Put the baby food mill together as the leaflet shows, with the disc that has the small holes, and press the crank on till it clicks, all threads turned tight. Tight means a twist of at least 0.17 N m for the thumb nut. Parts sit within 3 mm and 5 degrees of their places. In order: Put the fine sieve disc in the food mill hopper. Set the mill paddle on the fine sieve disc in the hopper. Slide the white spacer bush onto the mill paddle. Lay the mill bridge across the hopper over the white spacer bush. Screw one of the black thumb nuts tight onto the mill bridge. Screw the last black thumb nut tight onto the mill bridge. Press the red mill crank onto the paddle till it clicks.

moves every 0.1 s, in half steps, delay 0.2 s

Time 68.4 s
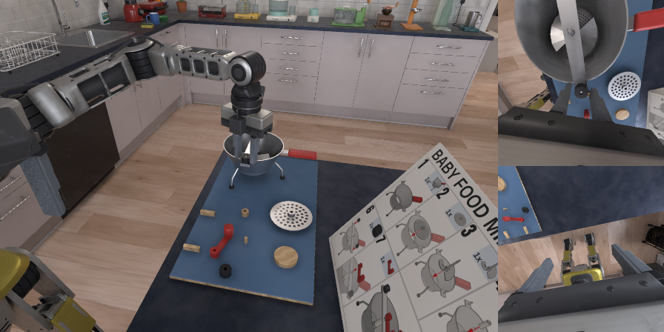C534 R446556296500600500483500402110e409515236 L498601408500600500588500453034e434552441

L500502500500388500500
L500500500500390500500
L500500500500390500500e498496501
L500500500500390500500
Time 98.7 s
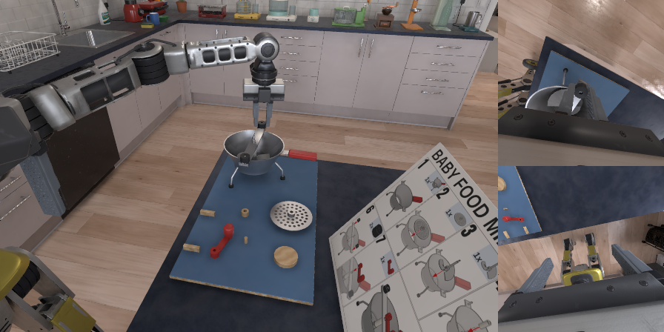C534 R446556296500600500483500402110e409515236 L509601453500600500600500494023e439554437

L499500498500604500500
L499502498500564500500
L499502498500522500500
L499500498500504500500
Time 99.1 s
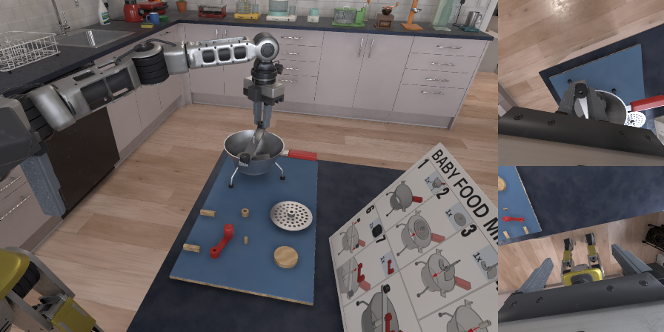C534 R446556296500600500483500402110e409515236 L509601453500600500564500423023e439554437

hold
hold
L499502498500500500510
hold
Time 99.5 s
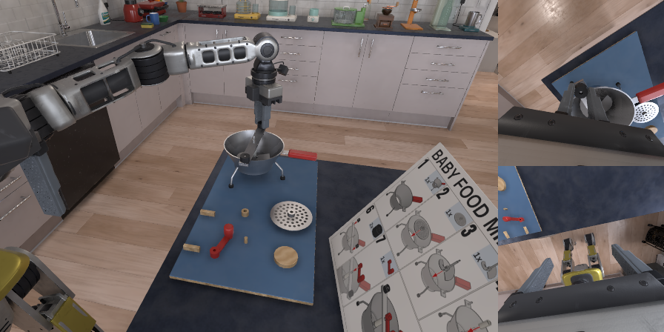C534 R446556296500600500483500402110e409515236 L509601453500600500556500417023e439554438

L500500500
L501500502500498500500
L500500500500474500500
L500500500500430500500
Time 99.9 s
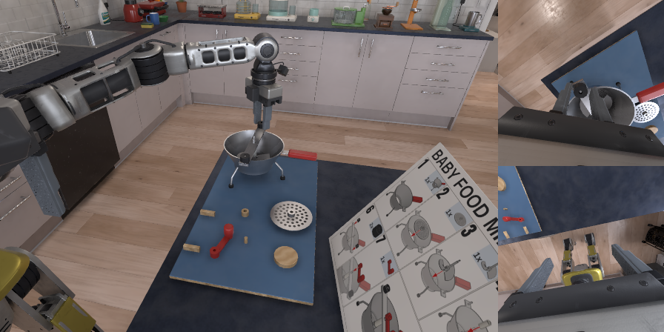C534 R446556296500600500483500402110e409515236 L509601453500600500556500417033e439554438

L500498500500400500500
L500500500500390500500e504494499
L500500500500390500500
L500498500500390500500
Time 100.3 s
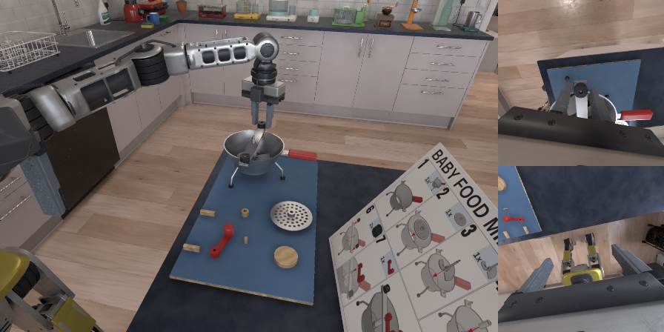C534 R446556296500600500483500402110e409515236 L509601452500600500591500459033e439555438

L500500500500388500500
L500500500500388500500e499494498
L500500500500390500500
L499500498500390500500
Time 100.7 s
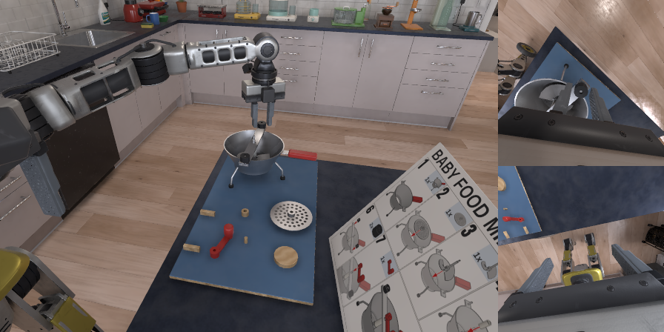C534 R446556296500600500483500402110e409515236 L509601452500600500591500541033e439554438

L500500500500390500500
L500500500500390500500e502498499
L500500500500388500500
L500500500500388500500
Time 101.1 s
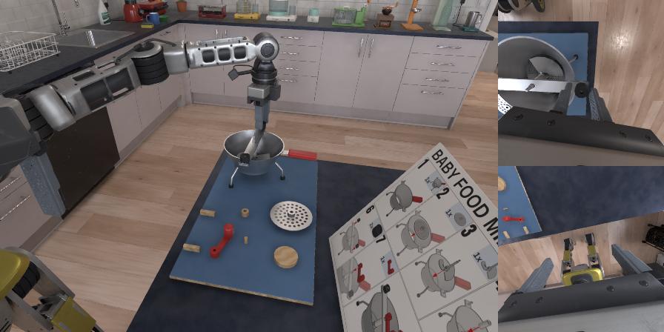C534 R446556296500600500483500402110e409515236 L509601452500600500532500595033e439554437

L498500501500390500500e498496501
L498500501500390500500
L500500500499390498500
L500502500500390500500e499494498
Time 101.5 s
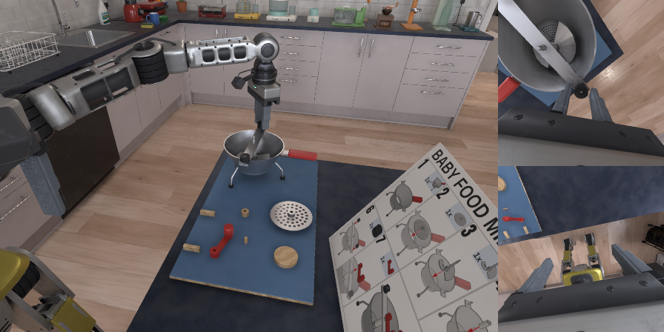C534 R446556296500600500483500402110e409515236 L509601453500600500450499587033e439553437

L500500500500390500500
L502498499500388500500
L500500500500388500500
L500500500500390500500
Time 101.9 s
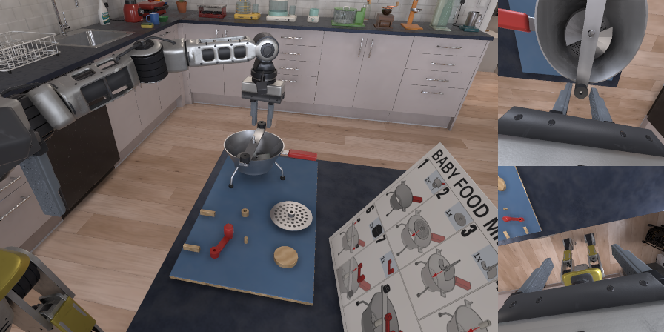C534 R446556296500600500483500402110e409515236 L509601452500600500402500521033e439552437

L500500500500390500500e498496499
L500500500500390500500
L500500500499414498500
L500500500500458500500
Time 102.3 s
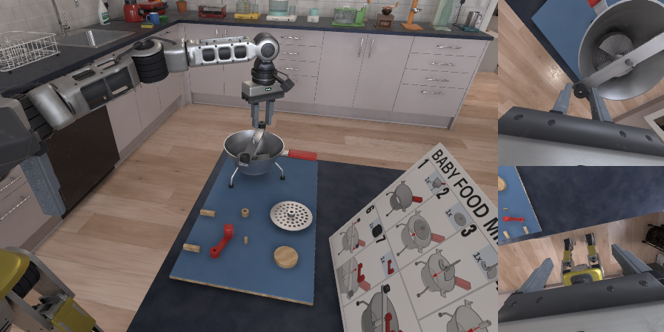C534 R446556296500600500483500402110e409515236 L509601452500600500419500442033e439552437

L500500500500490500500
hold
hold
L500500500500500500467
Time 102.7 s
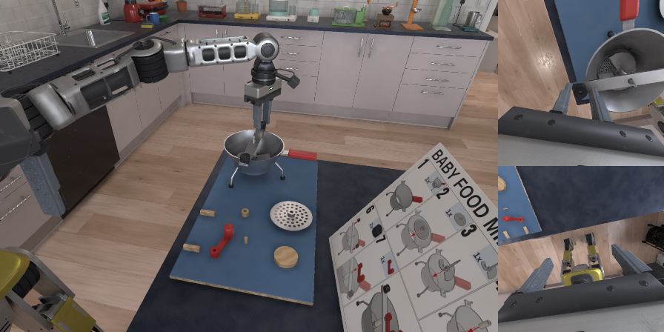C534 R446556296500600500483500402110e409515236 L509601452500600500439500421033e439552437

hold
hold
hold
L500500500500508500500
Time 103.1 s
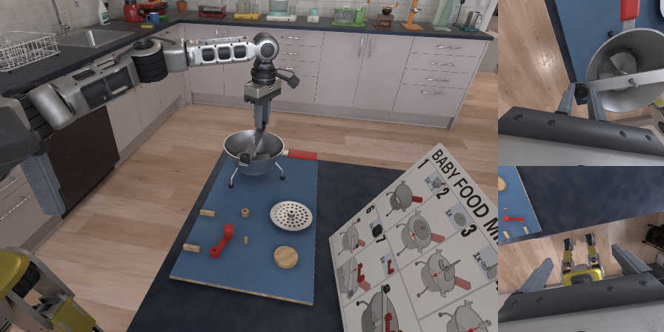C534 R446556296500600500483500402110e409515236 L509601453500600500439500421024e439552437

L500500500500548500500
L500500500500588500500e499496498
L500500500500606500500
L500500500500610500500
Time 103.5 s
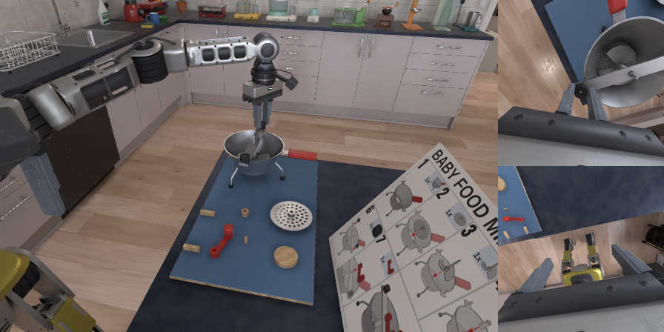C534 R446556296500600500483500402110e409515236 L509601453500600500428500431024e439553437

L500500500500612500500
L500500500500612500500e500498500
L500500500500610500500
L502500499500610500500
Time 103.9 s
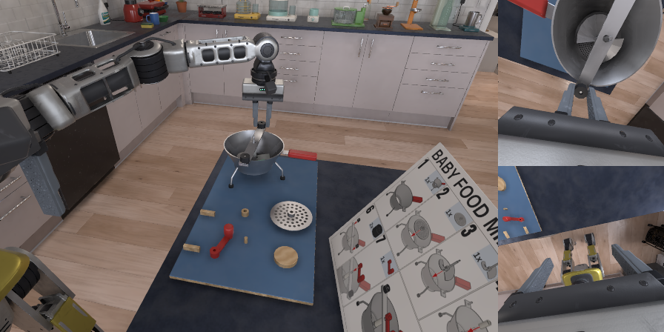C534 R446556296500600500483500402110e409515236 L509601452500600500401500517024e439553437

L502500499500610500500
L502500499500610500500
L499500498500612500500e498498501
L499500498500612500500
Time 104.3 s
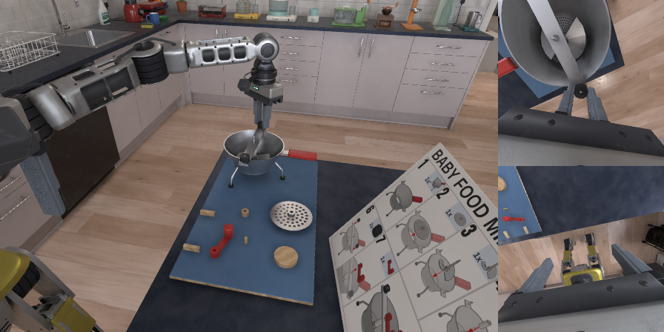C534 R446556296500600500483500402110e409515236 L509601453500600500437500578024e439553437

L499500498500610500500
L499500498500610500500
L499502498500612500500e501498502
L499502498498612501500
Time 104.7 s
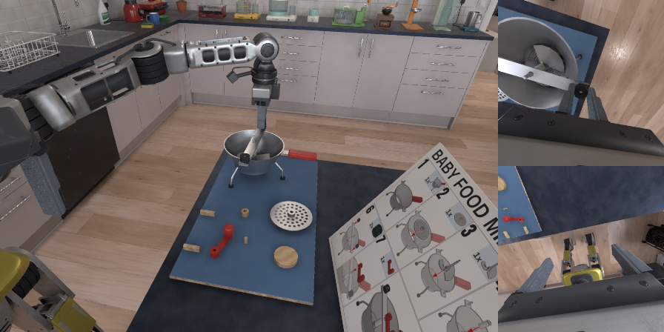C534 R446556296500600500483500402110e409515236 L509601453500600500516500599024e439553437

L499500498500610500500
L499500496500610500500
L499502498500612500500e498496501
L499502498498612501500
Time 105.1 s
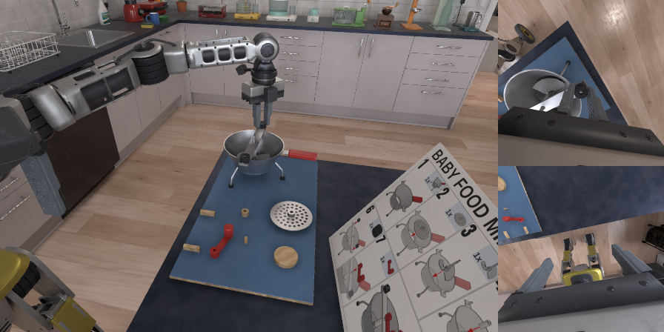C534 R446556296500600500483500402110e409515236 L509601453500600500584500554024e439554437

L499500496500612500500
L499500496500610500500
L499502496500610500500
L499502498498604501500
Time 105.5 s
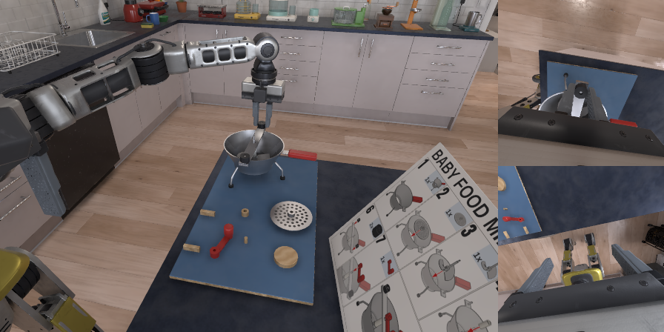C534 R446556296500600500483500402110e409515236 L509601453500600501593500464024e439554437

L499502496498566501500
hold
L499500496500504500500
hold
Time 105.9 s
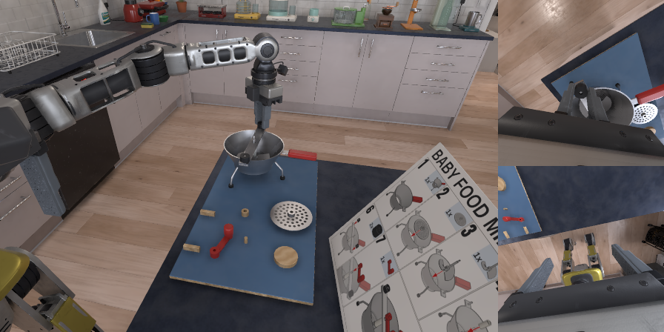C534 R446556296500600500483500402110e409515236 L509601453500600500558500418024e439555438

hold
L499502498500498500510
hold
L499500498500492500500
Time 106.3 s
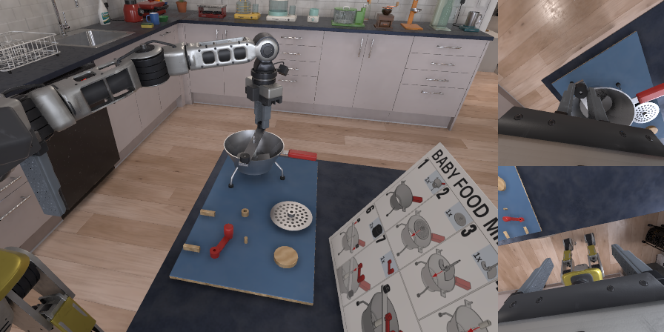C534 R446556296500600500483500402110e409515236 L509601453500600500556500417029e439555438

L498500501498454501500e498490499
L501500502500412500500
L501498502500392500500
L500500500500390500500
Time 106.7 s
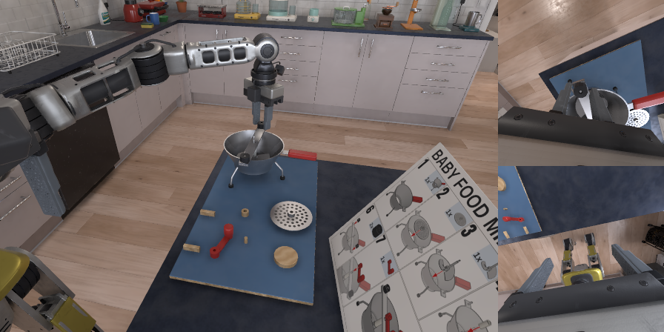C534 R446556296500600500483500402110e409515236 L509602452500600500574500433034e439554438

L500500500500390500500
L500500500500388500500
L498500501500388500500e498494501
L500500500500390500500
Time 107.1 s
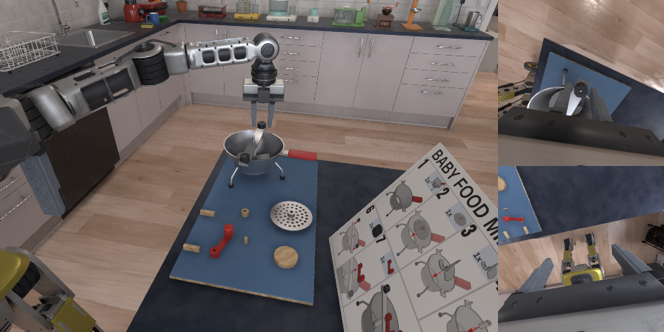C534 R446556296500600500483500402110e409515236 L509601452500600500600500510034e439554437

L500498500500390500500
L500500500500390500500
L500502500500390500500e500496500
L500500500500388500500
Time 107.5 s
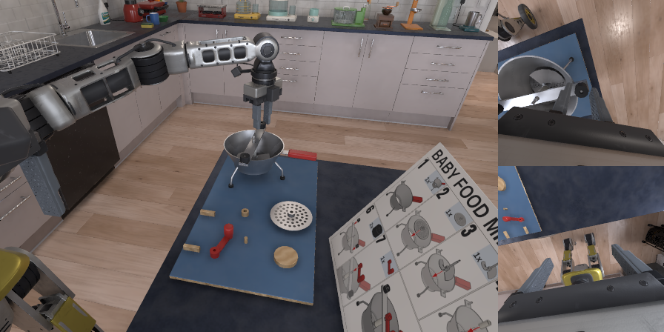C534 R446556296500600500483500402110e409515236 L509601452500600500567500574034e439554437

L500498500500388500500
L500500500500390500500
L500502500500390500500e499494498
L498500501500390500500
